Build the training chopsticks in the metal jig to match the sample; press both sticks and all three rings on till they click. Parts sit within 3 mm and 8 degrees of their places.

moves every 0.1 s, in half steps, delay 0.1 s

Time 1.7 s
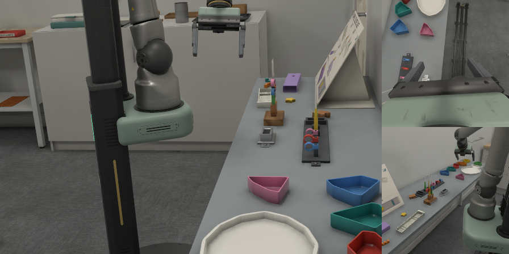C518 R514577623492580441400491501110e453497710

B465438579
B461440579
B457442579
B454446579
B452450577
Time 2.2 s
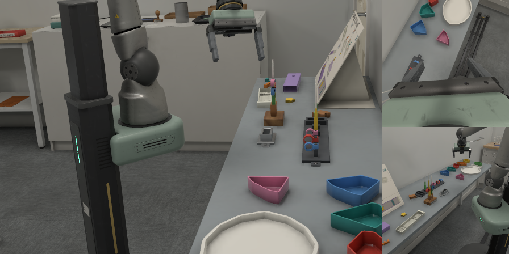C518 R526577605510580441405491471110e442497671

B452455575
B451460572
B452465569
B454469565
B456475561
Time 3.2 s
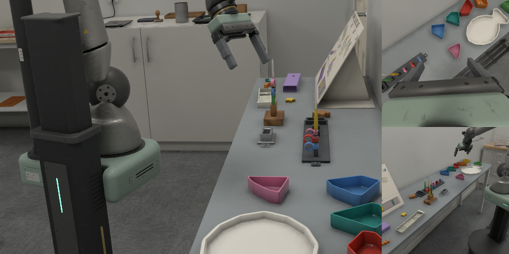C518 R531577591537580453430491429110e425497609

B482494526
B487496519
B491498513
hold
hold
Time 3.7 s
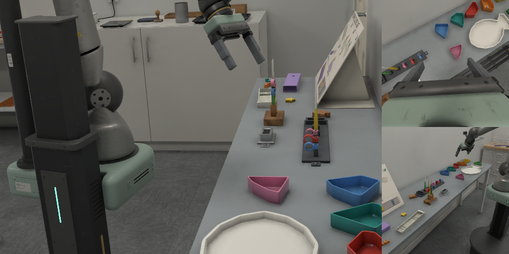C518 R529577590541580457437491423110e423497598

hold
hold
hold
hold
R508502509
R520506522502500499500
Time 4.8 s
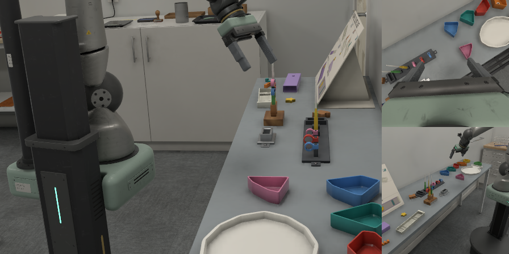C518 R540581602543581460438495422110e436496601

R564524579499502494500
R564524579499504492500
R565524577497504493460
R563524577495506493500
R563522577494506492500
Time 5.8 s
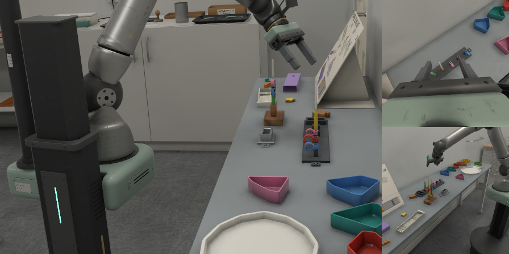C518 R576592646548573450430497429070e483511625

R566510578496506495500
R562516580496504495500
R556522581496504495500
R545536581495502493500
R534550579494500492500
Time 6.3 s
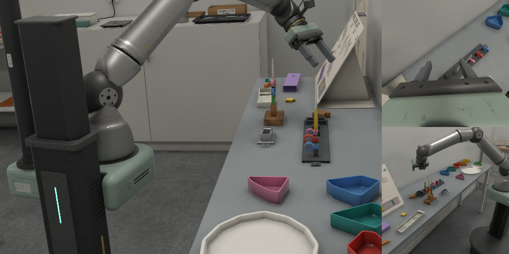C518 R593597668547569445426497433070e499533643

R516564574491498489500
R500574565490496487500
R487580556490496487500
R479582548490496487500
R472582540488496488500
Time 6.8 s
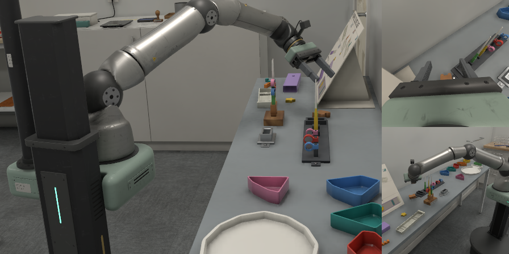C518 R596615686554559440426499433070e502556660

R470572532491494489500e488540533
R477556523494496492500e492530521
R484538513495498493500
R491520508497498497500
hold
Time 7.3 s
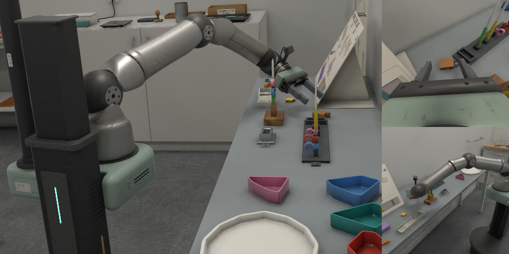C518 R589632694561549438429500430070e499567668

R500500500
R498500501500500500500
hold
R500500500
hold
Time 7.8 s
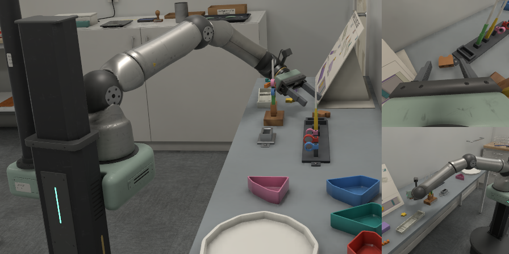C518 R589633695561548438429500430070e499568669

hold
R505510496
R511520489
R515532483
R517536480
R515532485
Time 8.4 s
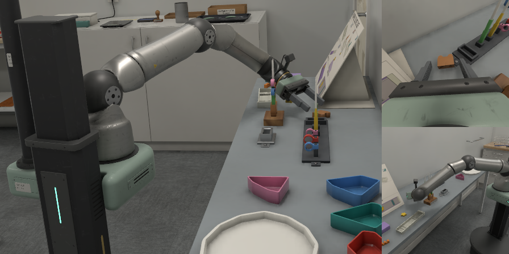C518 R591639692561549438429500430070e500570668

R511520489
R504512494
R503504497
hold
R500500500500500500460
R500500500500500500460
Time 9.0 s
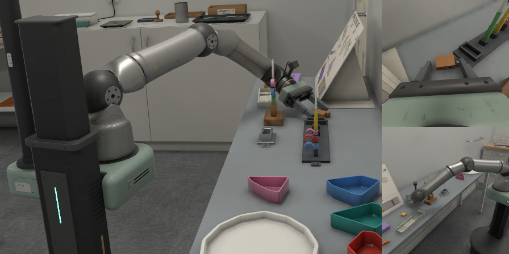C518 R593643690561548438429500430070e502573668

R500500500500500500460
R500500500500500500460
R500500500500500500490
R500500500500500500490
R500500500500500500490
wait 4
R500486500
R501470502503500501500
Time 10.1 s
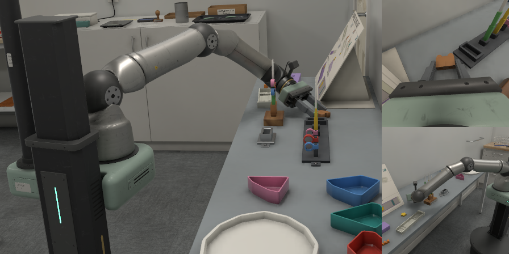C518 R593642690561548438429500430048e502573668

R503450503508498508500
R503436503511494515500
R500424500517492519500
R491422495521488524500
R483426485522486526500e501398430
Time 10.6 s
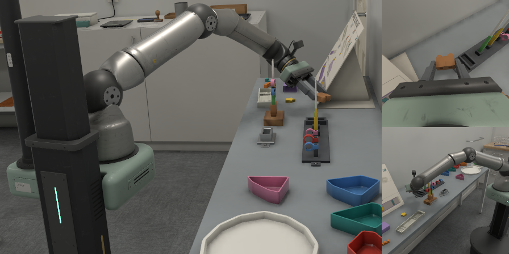C518 R593626690558561446433499426048e502559662

R474432479520486526500
R466440471521484528500
R458446463521484528500
R453454455518484527500
R447462451516484528500
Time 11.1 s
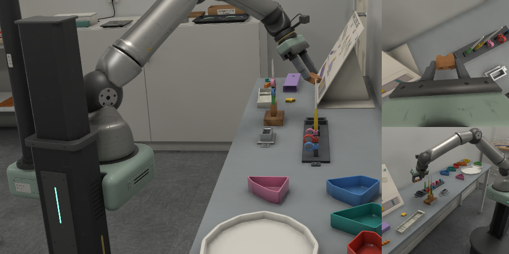C518 R584609682546583468445499417048e499532641

R443470444517484530500
R444478439516486532500
R444488439516488532500
R446498440514488533500
R449506441514488533500
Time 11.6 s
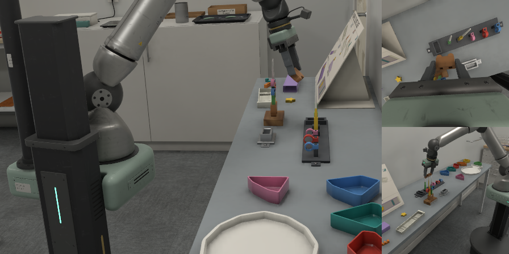C518 R569603667524596487458499409048e492516619

R453516446514490533500
R457524451512490534500
R464530457513490536500
R467538462513490536500e535524455
R467544468512490534500e538530458
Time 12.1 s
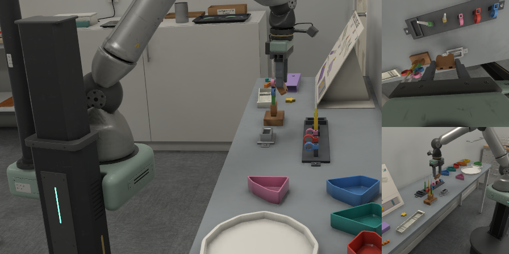C518 R557608653493600501468498405048e493514605

R468550475511490532500
R469554478510490535500
R471558484510490533500
R475558487508492529500
R481546491508494523500
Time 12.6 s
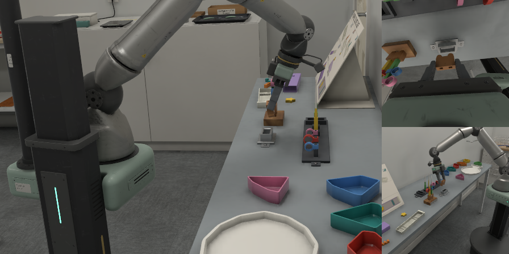C518 R549623647463592508478500403048e505525596

R489534494504496516500
R495518498
hold
R500500500500500500500
hold
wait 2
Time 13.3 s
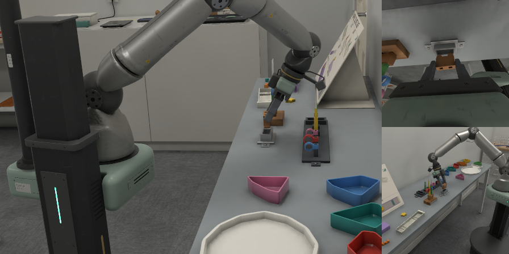C518 R546629646453588510480500402048e511532594

R500508500498500501500
R502516499
R502524499498502501500
R499528498
R500528500
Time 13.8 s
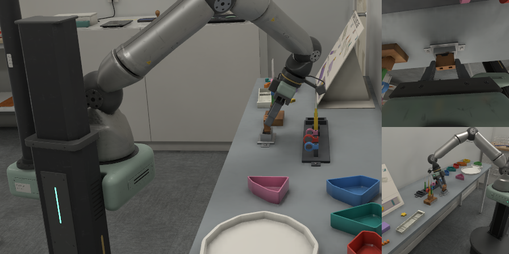C518 R546633646453588509479499402048e512534594

R502524499
R502516499
hold
hold
hold
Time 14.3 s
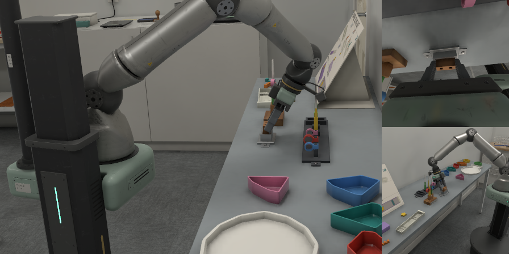C518 R546637646453588509478499402047e514536594

R501504497499496498515
hold
hold
hold
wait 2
R503486501
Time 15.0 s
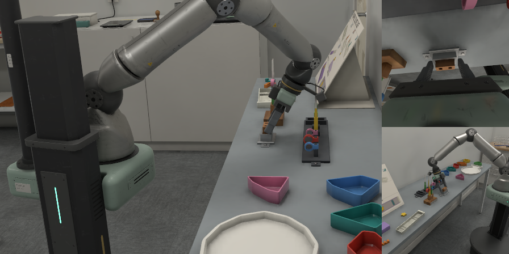C518 R547638646453588508480499402062e514536595

R508474499
R513472495499498494500
R515476489497496484500
R516484487497494473500
R517494484497492467500
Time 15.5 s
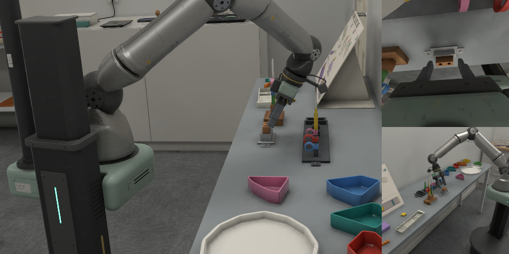C518 R549632645458591507481499402062e511532595

R518500486496488465500
R516504491496486465500
R516508496496486465500
R514508498498486464500
R512508503498484464500
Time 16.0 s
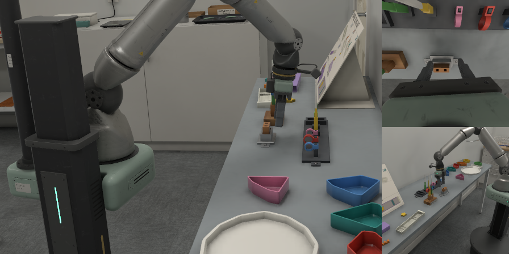C518 R554632642489599501492500400062e501521596

R511508506499482466466
R512508508499480468500
R512506508501478467500
R511504511502476469500
R511504511503474471500
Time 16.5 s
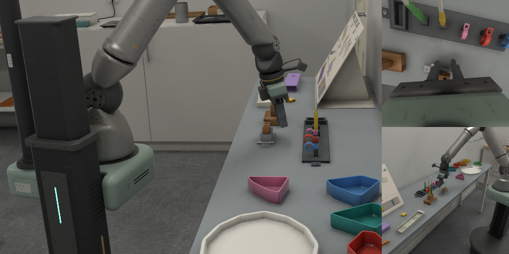C518 R557634643521598502510500401028e493514602

R511504511504472474500
R511500511505470476500
R514496507508470477500
R513496505509468481500
R515494500508466483500
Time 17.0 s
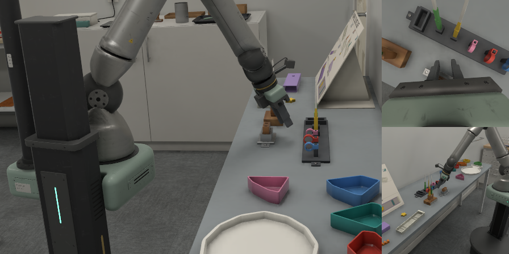C518 R560635646542589515536499407028e488511608

R517492495509466485500
R518492492510466487500e508502492
R521492489508466488500e515506483
R524492490509464490500e520510470
R526492485509464492500
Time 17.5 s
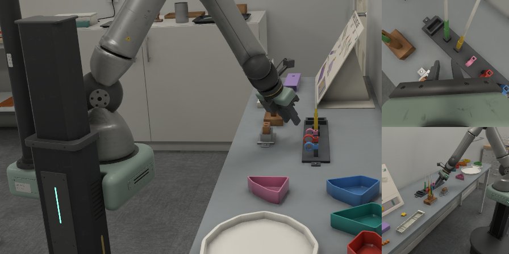C518 R565633645545581537564499423028e488511608

R525494483509464492500
R528494484509462492500
R531496485510462493500
R531496487509464496500
R532498489507464497500
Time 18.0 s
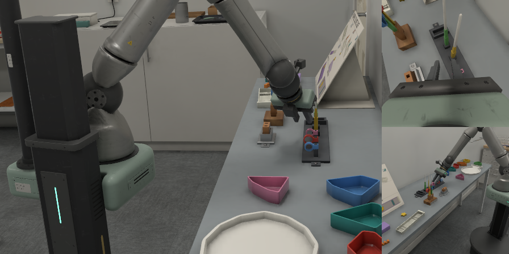C518 R572631641534574558587499451028e496517600

R530500494506464498500
R523500499504470500500
R517500504503478501500
R510500504500488500500
hold
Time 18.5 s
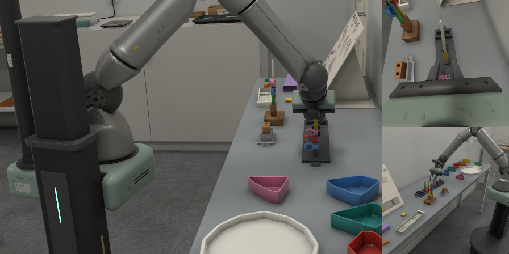C518 R579631640515571569598500478028e506526598

hold
R500500500500500500500
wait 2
R502506506
R504512514
R505518522
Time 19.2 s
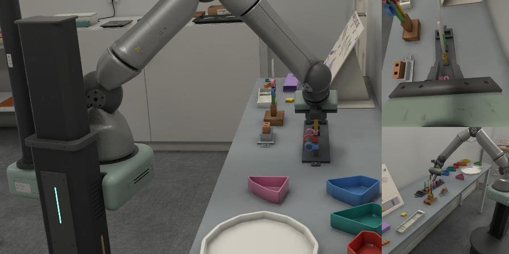C518 R580632641514571569598500480028e507527598

R505522526
R503520523
R503512516
R501506508
hold
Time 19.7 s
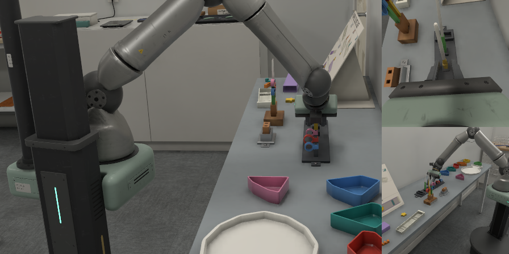C518 R581636646514571569598500480028e510530601

hold
R500500500500500500472
hold
hold
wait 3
R500490500
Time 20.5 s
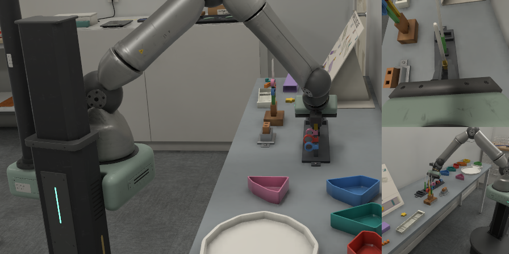C518 R581636646514571569598500480010e510530601

R499478498
R491472499
R479474502
R455474506500498500500
R432474509
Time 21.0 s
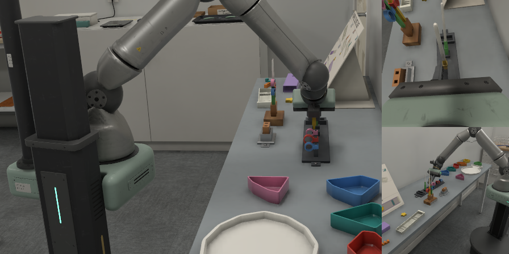C518 R579631646514571569598500480010e506526601

R418474511
R417478509
R433484507
R455490506
R478496505
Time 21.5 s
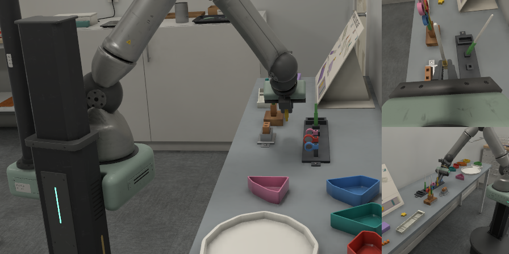C518 R559625648514571569598500481010e493514601

R492498501500500500500
hold
hold
hold
hold
hold
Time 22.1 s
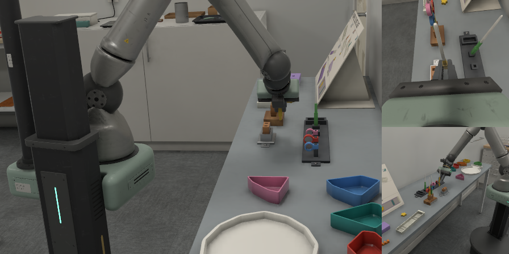C518 R556624649514571569598500481010e491513601

R488502503
R476502506
R466502508
R463504509e484490494
R468510507
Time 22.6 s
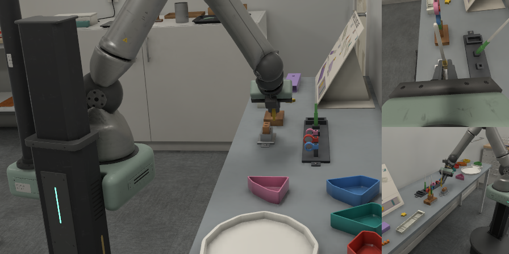C518 R550625650514571569598500481010e489511601

R478516505
R489522505
R496522502
R496532502
R497540503
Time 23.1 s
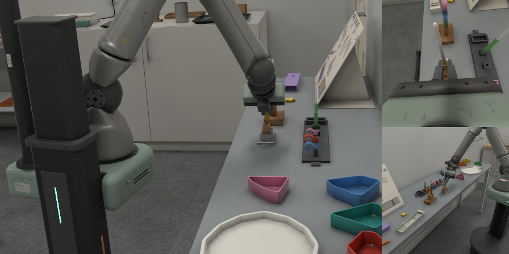C518 R547627651515569570598499481010e489511600

R497542503
hold
hold
hold
hold
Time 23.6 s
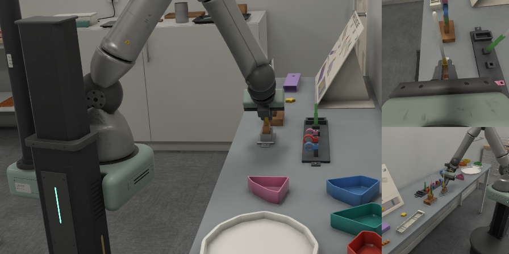C518 R546631652514570570598500481010e491513600

hold
hold
R499502498
R499496498
R501492497
hold
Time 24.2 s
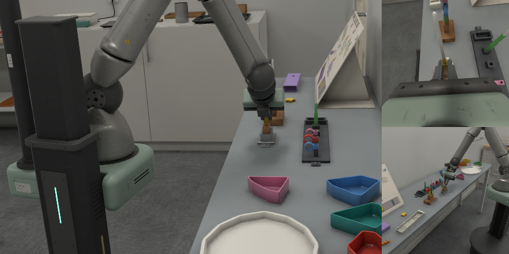C518 R546630652514571570598500481010e491513600

hold
hold
hold
R499504498
R499508498
R499508498
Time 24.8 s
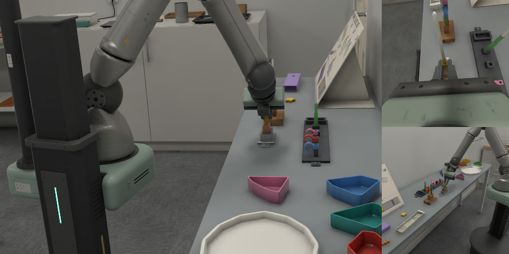C518 R546630652514570570598500481010e490512600

R499504498498502501518
hold
R500500500500500500500
hold
hold
hold
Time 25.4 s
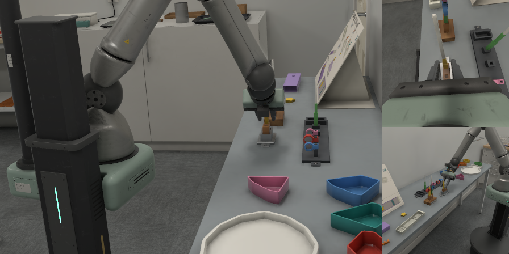C518 R546631651514571569598500480028e491513600

R499490494
R497476484
R493464464
R495460448498498501500
R508468447496498502500
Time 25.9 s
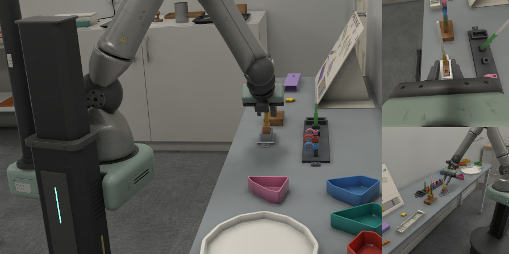C518 R546626647514571569598500480028e487510599

R527480460
R555496485
R576508511
R589522532
R592528542502500499500
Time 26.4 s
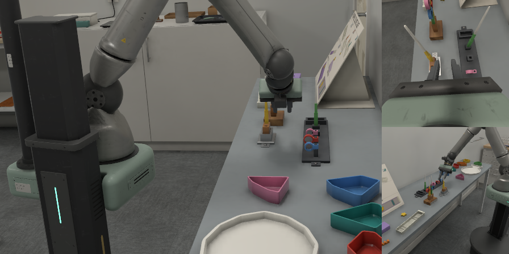C518 R559623641513572568598500481028e489512598

R590532544
R584530540
R568524532502502499500
R547516524
R523508512501502497500
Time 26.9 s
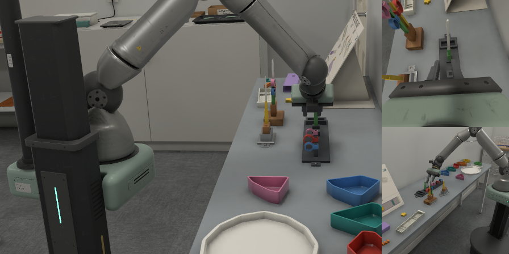C518 R580630651513571569598501481028e506526603

R507504506
hold
R500500500
hold
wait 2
R502506506
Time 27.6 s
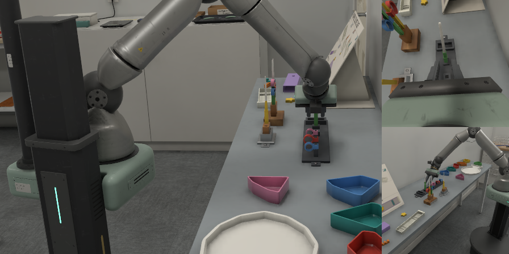C518 R582631652514571569598500481028e508528604

R503512512
R505518522
R505522526
R504520520
R503512512
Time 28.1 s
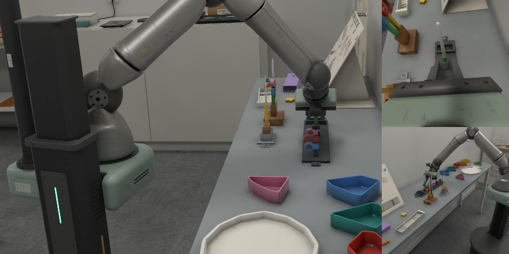C518 R583635657514571569598500481028e510531606

R503506507
hold
hold
R498500501500500500472
hold
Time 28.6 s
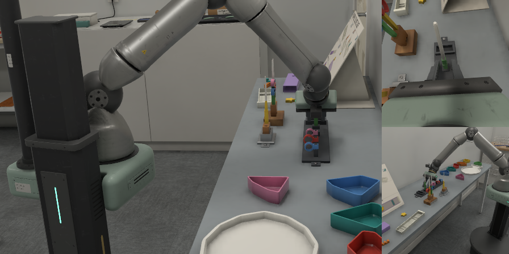C518 R583636658514571569598500481028e511532607

R500500500
hold
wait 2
R500490500
R497480499
R494474496e488484492
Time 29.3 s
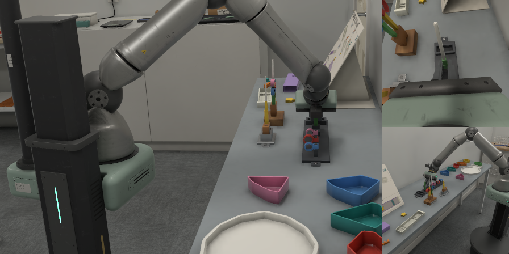C518 R583636658514571569598500481010e511532607

R486476493
R468476481
R449478472498498501500
R432480462
R421482457
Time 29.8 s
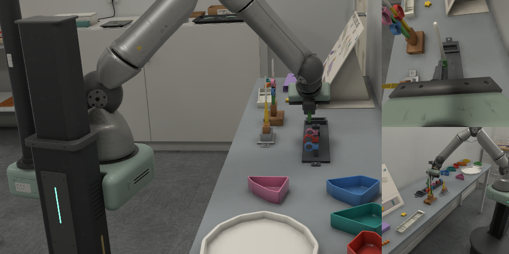C518 R576629654514571569598500481010e504524604

R420482456
R427484461503500501500
R444490471
R464494481
R483498490500500500500
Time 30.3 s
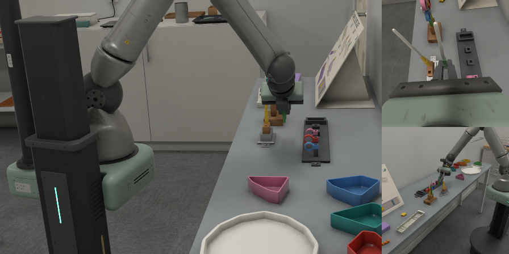C518 R557625644514571570598500481010e492513598

R494500496
hold
hold
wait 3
R490500502
R478502505498500501500
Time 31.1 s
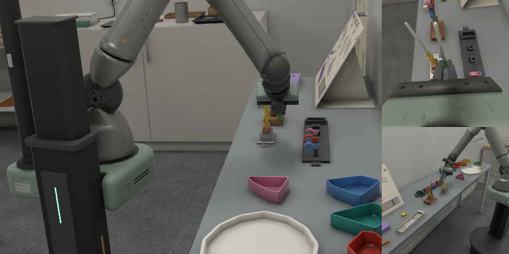C518 R554624642514571570598500481010e490512598

R467502510
R463504511499498503500
R467510510499498503500
R476516506
R486520504498498501500
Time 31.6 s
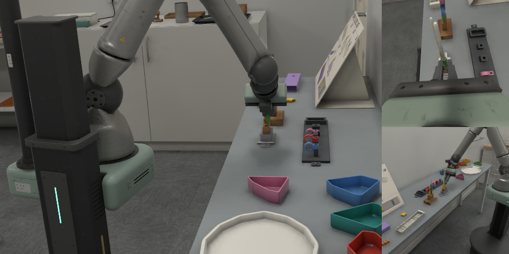C518 R546626645512572569598501481010e487510599

R496522502
R501522502
R501522502
R501518502
R500516500
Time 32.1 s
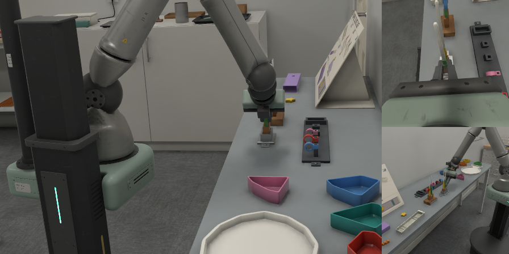C518 R545630645512571569598501482010e490512599

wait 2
R500510500
R500506500
R500498500
R499492498
R500490500
